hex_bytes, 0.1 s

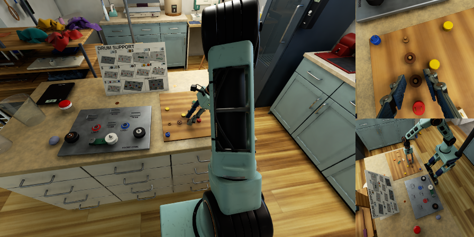R 66 572 513, -46 88 -6, -13 0 99, 42. Base. Camera 612, 0 74 67, 100 0 0

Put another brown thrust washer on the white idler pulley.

800800800800800800D52800800800
